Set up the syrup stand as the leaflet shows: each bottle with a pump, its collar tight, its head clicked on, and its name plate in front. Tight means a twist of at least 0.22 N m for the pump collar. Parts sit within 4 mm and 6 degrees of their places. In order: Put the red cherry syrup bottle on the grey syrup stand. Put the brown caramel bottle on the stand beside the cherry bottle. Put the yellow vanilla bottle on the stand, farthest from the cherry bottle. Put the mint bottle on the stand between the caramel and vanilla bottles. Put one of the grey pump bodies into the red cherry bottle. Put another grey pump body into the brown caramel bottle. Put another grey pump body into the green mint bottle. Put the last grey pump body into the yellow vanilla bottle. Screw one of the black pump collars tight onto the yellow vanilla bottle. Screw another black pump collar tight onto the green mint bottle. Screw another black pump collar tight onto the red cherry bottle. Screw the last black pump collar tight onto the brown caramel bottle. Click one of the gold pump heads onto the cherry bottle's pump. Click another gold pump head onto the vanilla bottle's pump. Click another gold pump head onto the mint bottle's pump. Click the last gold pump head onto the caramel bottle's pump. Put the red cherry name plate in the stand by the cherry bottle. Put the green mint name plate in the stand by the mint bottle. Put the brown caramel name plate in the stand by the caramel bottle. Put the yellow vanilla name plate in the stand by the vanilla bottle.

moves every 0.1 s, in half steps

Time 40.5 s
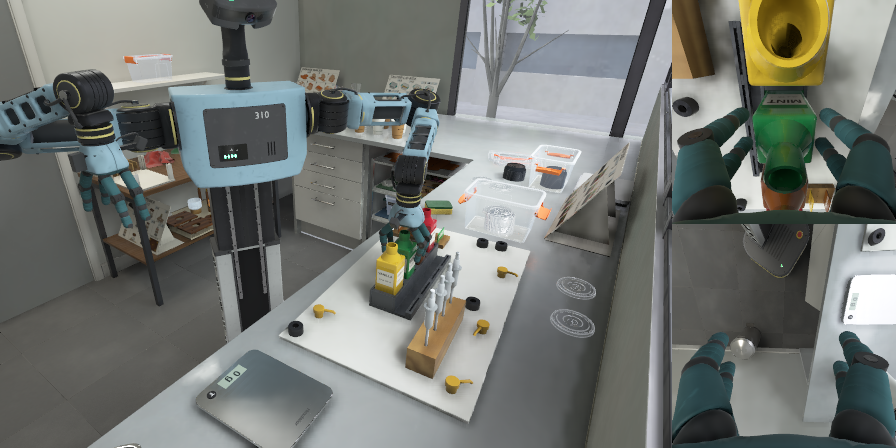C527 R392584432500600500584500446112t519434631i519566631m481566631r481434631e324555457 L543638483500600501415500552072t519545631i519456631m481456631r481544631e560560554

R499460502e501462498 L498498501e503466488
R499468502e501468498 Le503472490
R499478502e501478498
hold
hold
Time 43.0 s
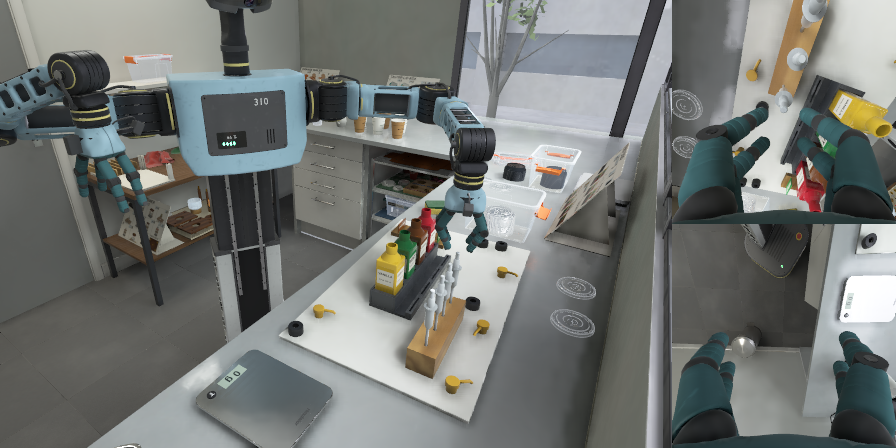C527 R392578432500600500584500446112t519434631i519566631m481566631r481434631e324548457 L567614452500600500403500523031t519524631i519476631m481476631r481524631e563553528

L499518502498500499500t500498499i500503499m500503499r500497499
L499538504t500494499i500508498m500508498r500492498
L499550504t500499500i500501500m500501500r500499500
L499548502t500497499i500505499m500505499r500495499
L499532502t500499501i500500501m500500501r500499501
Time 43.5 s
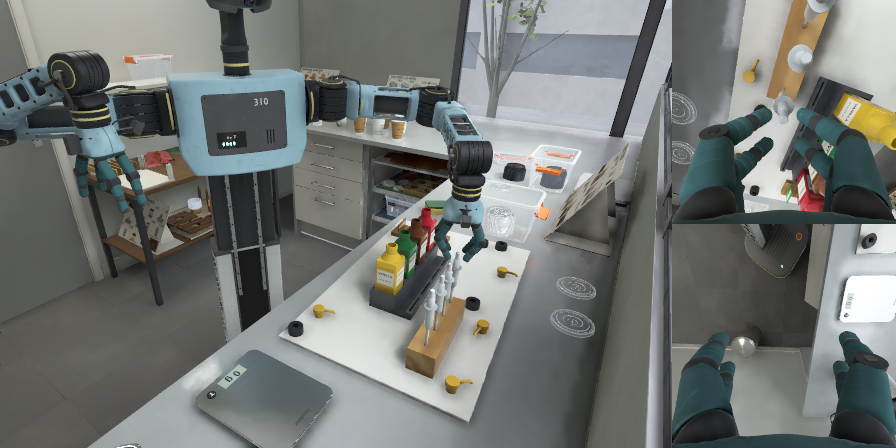C527 R392578432500600500584500446112t519434631i519566631m481566631r481434631e324548457 L567620452500600500403500523024t519521631i519480630m481480630r481520630e563555528

Lt500498500i500503500m500503500r500497500
Lt500495499i500508498m500507498r500493498
Lt500499500i500502500m500502500r500498500
Lt500496499i500506498m500506498r500494498
Lt500498501i500502502m500501502r500499502
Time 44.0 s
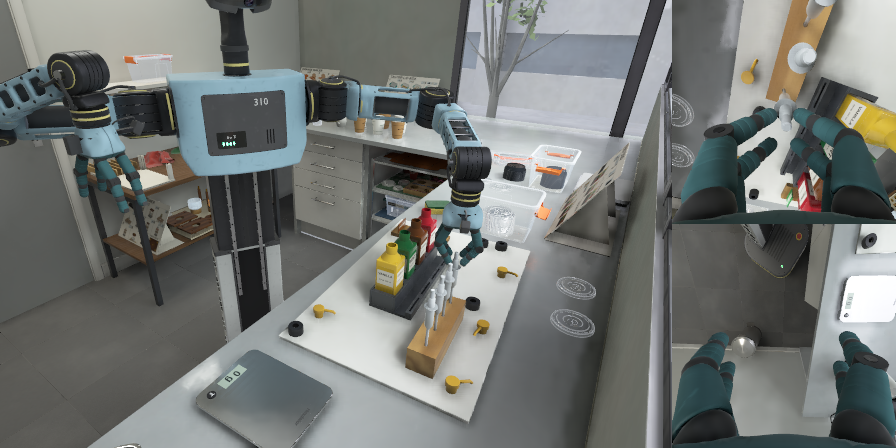C527 R392578432500600500584500446112t519434631i519566631m481566631r481434631e324548457 L567623452500600500403500523016t519517630i519485630m481485630r481515630e563555528

Lt500497501m500502502r500498502
Lt500497501i500501502m500501502r500499502
Lt500496500i500503500m500504500r500496500
Lt500499500i500503499m500503499r500497499
L499500502t500496498i500509496m500507497r500493497
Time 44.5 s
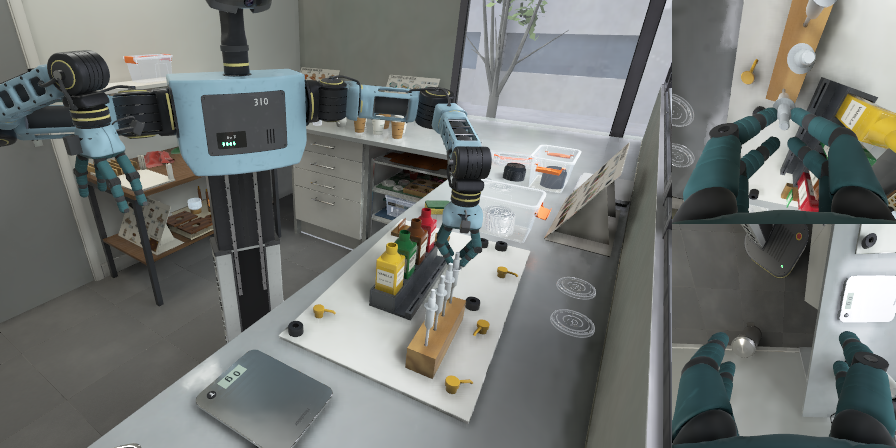C527 R392578432500600500584500446112t519434631i519566631m481566631r481434631e324548457 L567623452500600500403500523011t519514631i519486632m481489631r481511631e563555528

Lm500506497
Lt500494497i500510496m500507497r500493497
Lt500494498
hold
Li500510497
Lm500504499
Lt500494498
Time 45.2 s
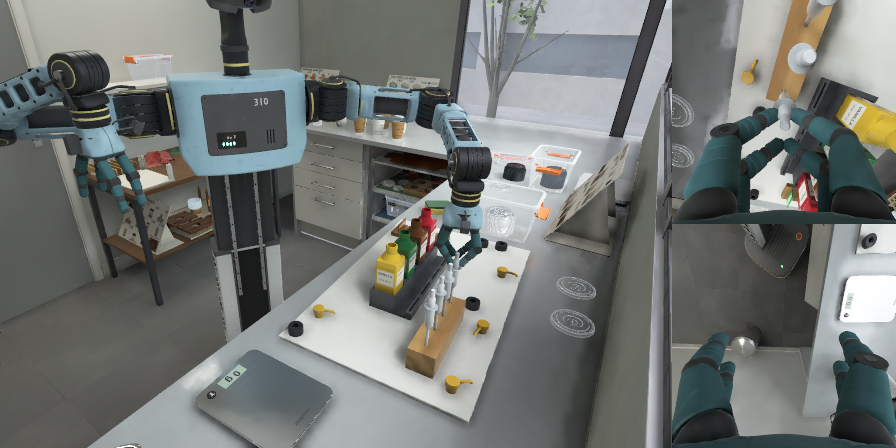C527 R392578432500600500584500446112t519434631i519566631m481566631r481434631e324548457 L567623452500600500403500523009t519513631i519488631m481493629r481507629e563555528

L499496502i500511496r500496499
L499478502t500493498m500504498r500495498
L499458502m500505498
L497438503
L497426503i500511495
